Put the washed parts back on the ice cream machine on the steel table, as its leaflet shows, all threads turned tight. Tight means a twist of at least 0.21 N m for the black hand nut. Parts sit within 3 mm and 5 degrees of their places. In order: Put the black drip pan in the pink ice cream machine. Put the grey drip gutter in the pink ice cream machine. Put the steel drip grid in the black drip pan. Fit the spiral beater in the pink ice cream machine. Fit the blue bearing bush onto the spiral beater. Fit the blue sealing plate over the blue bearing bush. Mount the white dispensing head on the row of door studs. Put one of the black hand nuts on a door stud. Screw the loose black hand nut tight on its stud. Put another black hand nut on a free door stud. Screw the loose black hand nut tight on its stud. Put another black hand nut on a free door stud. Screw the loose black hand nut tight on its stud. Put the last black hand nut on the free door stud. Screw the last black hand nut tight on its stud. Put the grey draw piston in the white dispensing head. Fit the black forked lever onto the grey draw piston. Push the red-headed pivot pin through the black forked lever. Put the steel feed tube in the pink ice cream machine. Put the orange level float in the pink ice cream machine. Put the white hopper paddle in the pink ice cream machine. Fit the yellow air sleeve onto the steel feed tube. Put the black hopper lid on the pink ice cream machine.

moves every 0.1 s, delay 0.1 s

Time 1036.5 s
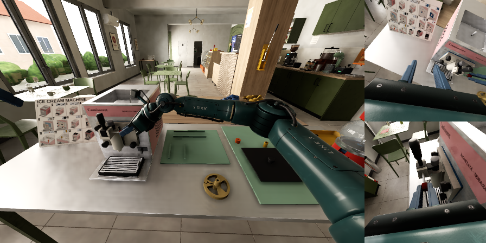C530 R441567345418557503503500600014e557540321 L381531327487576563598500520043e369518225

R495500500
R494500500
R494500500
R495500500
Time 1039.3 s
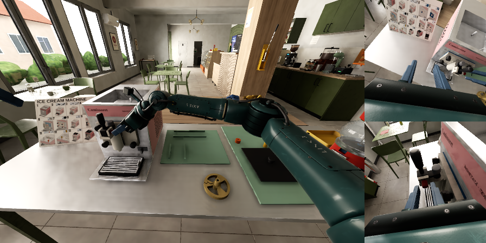C530 R439564345417556503504499600028e557538321 L381531327487576563598500520043e369518225

R538486504498507498500
R550485508498513498503e546476490
R557485511497517497500
R560485512497519497504
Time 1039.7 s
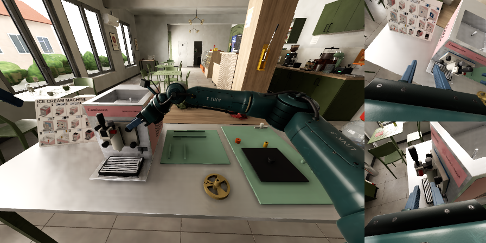C530 R461557348421559516522502598031e575529316 L381531327487576563598500520043e369518225

R560486511497519496500
R561486512497519496500
R562485512497519496500
R561485511497519496503e535491474
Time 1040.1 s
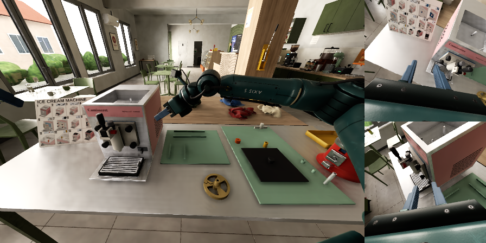C530 R485551353430563533546504589033e595524306 L381531327487576563598500520043e369518225

R562485512497520496500e532492473
R562485511497520496500e529496474
R563485511497520496500e526499475
R563485511497519496504e522501477
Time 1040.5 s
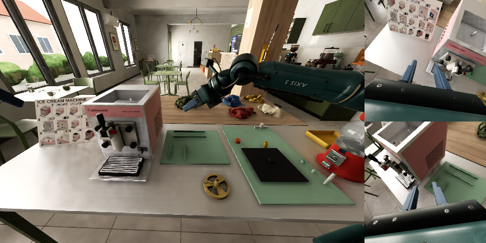C530 R516544358447568551573505568036e608522294 L381531327487576563598500520043e369518225

R563485511497519496500e518502479
R563485511497520496500e516503481
R564484511497520496500e513502483
R564484511497520496504e511501485
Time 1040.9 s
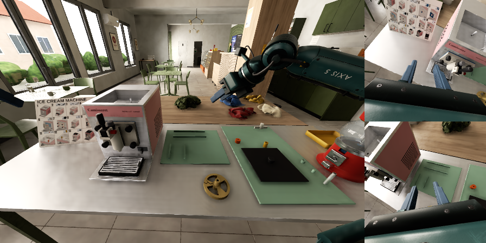C530 R540538361465572560588504547040e616523285 L381531327487576563598500520043e369518225

R563485510497520496500
R560485509497519496500
R537490505498512497500
R512497502
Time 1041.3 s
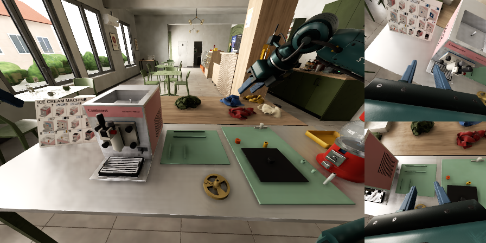C530 R566532365486576563598501521044e619524281 L381531327487576563598500520043e369518225

hold
hold
hold
B500498498
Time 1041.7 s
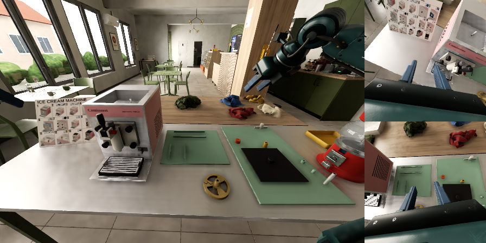C530 R567532365487576563598500520044e619524281 L381531327487576563598500520043e369518225

R500500500 B500495493
B499491488
B499487483
B499483479
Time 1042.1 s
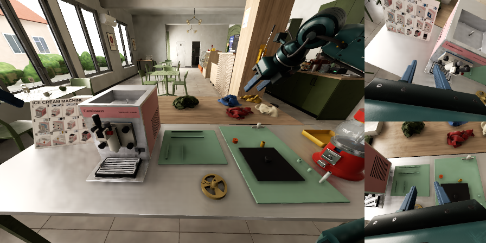C530 R567531365487576563598500520044e619524281 L381531327487576563598500520043e369518225

B499481475
B498478471
B497474467
B497471463
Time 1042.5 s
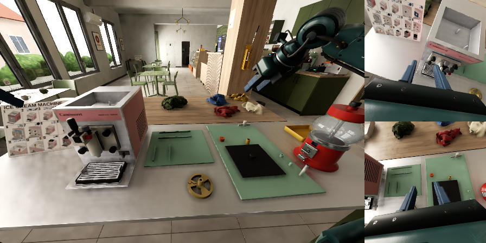C530 R567532365487576563598500520044e621524280 L381532327487576563598500520043e371518227

B497470460
B497468458
B497465455
B497464453
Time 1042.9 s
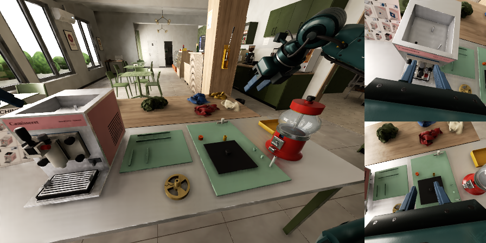C530 R567531365487576563598500520044e622524280 L381532327487576563598500520043e372518228

B496463452
B496463452
B496462451
B496462450
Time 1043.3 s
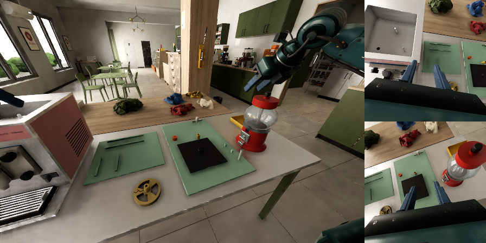C530 R567531365487576563598500520044e622524279 L381531327487576563598500520043e372518228

B496462451
B496463452
B496464453
B497466455
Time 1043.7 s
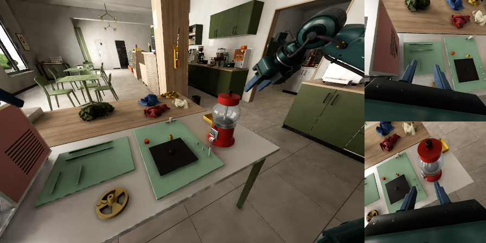C530 R567532365487576563598500520044e622524279 L381531327487576563598500520043e371518227

B497467457
B497469460
B497472464
B498475467
